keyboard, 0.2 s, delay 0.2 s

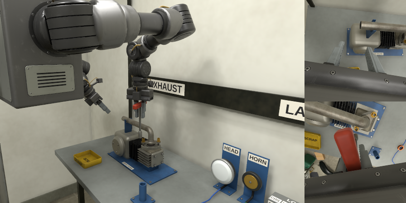R -52 277 950, 0 100 1, 94 0 -35, 19. L -242 298 1115, 56 77 32, 49 0 -87, 50. Camera 561, 0 22 98, 100 -1 0

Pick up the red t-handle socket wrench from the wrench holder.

R> d1 f5 w8 k1 l2 x19
